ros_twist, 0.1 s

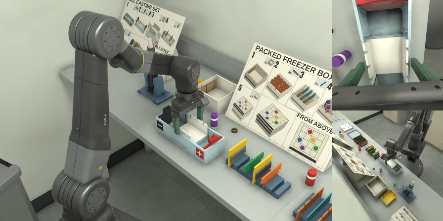R 506 -94 80, 1 0 -100, -95 31 -1, 100. Camera -369 -595 906, 66 45 -60, 52 -85 -6

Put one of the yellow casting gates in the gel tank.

twist: {linear: {x: -0.003, y: -0.007, z: 0.101}, angular: {x: 0.01, y: 0.02, z: 0.00}}
gripper: {position: 0.060}
